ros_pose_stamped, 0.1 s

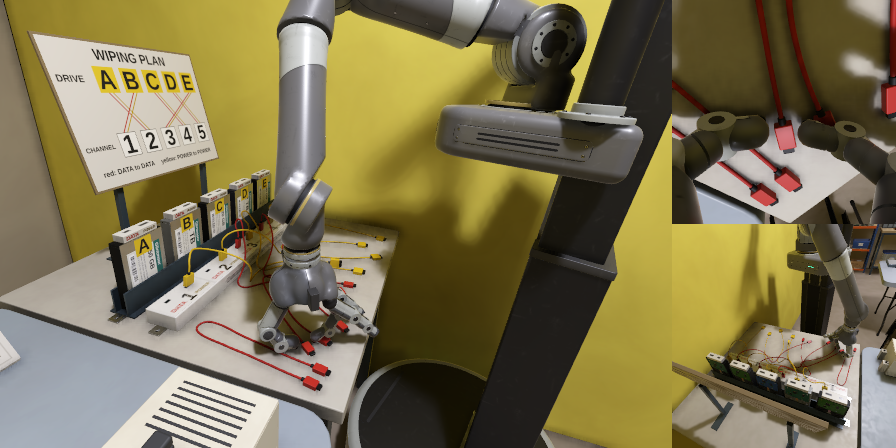R 250 381 9, -4 -6 -100, -53 -85 7, 21, tips 0 -23 158, 30 124 157, 0 21 159, -30 125 157. Base. Camera -53 755 454, 52 -76 -39, -80 -59 8
pose: {position: {x: 0.2500, y: 0.3807, z: 0.0093}, orientation: {x: 0.961, y: -0.274, z: -0.010, w: 0.031}}
gripper: {position: 0.0208}
thumb: {thumb_x: 0.0000, thumb_y: -0.0235, thumb_z: 0.1581}
index: {index_x: 0.0303, index_y: 0.1242, index_z: 0.1573}
middle: {middle_x: 0.0000, middle_y: 0.0206, middle_z: 0.1593}
ring: {ring_x: -0.0303, ring_y: 0.1248, ring_z: 0.1566}
base: {forward: 0.0000, left: 0.0000, turn_left: 0.000}

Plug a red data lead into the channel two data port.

pose: {position: {x: 0.2480, y: 0.3805, z: 0.0070}, orientation: {x: 0.961, y: -0.273, z: -0.010, w: 0.031}}
gripper: {position: 0.0141}
thumb: {thumb_x: 0.0000, thumb_y: -0.0195, thumb_z: 0.1581}
index: {index_x: 0.0303, index_y: 0.1245, index_z: 0.1570}
middle: {middle_x: 0.0000, middle_y: 0.0170, middle_z: 0.1602}
ring: {ring_x: -0.0303, ring_y: 0.1248, ring_z: 0.1570}
